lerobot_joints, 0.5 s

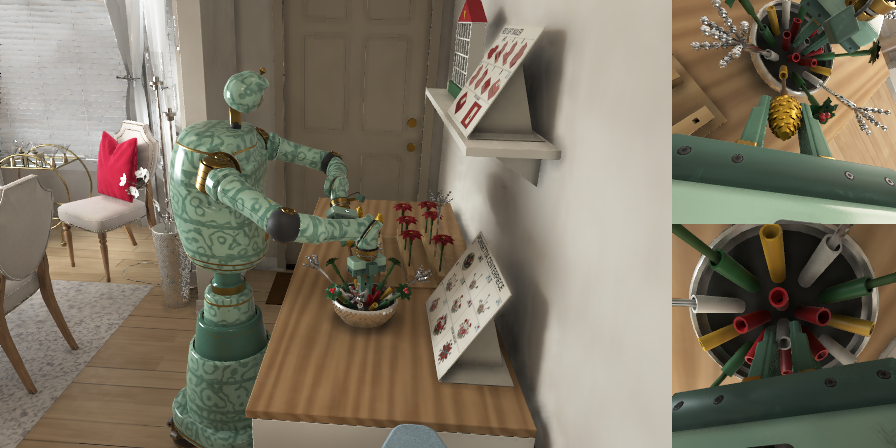R joints 79 42 -91 87 106 -93 134, 511 -251 906, 0 0 -100, 87 49 0, 15. L joints 78 22 -89 108 71 -56 69, 443 -89 1000, 26 -64 -72, -68 -65 34, 31. Torso joints 372. Base. Camera 547 -1755 1691, -8 93 -35, 100 9 2
{"right_j1.pos": 79.3, "right_j2.pos": 42.4, "right_j3.pos": -91.0, "right_j4.pos": 86.7, "right_j5.pos": 106.1, "right_j6.pos": -92.7, "right_j7.pos": 133.6, "right_grip.pos": 13, "left_j1.pos": 77.8, "left_j2.pos": 21.8, "left_j3.pos": -89.3, "left_j4.pos": 107.9, "left_j5.pos": 70.7, "left_j6.pos": -56.2, "left_j7.pos": 68.9, "left_grip.pos": 28, "t1.pos": 372.2, "forward.pos": 0.0, "left.pos": 0.0, "turn_left.pos": 0.0}

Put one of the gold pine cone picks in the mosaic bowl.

{"right_j1.pos": 79.0, "right_j2.pos": 42.5, "right_j3.pos": -91.1, "right_j4.pos": 86.8, "right_j5.pos": 105.9, "right_j6.pos": -92.3, "right_j7.pos": 133.6, "right_grip.pos": 0, "left_j1.pos": 76.7, "left_j2.pos": 21.1, "left_j3.pos": -89.4, "left_j4.pos": 106.7, "left_j5.pos": 69.2, "left_j6.pos": -55.3, "left_j7.pos": 68.3, "left_grip.pos": 25, "t1.pos": 372.1, "forward.pos": 0.0, "left.pos": 0.0, "turn_left.pos": 0.0}
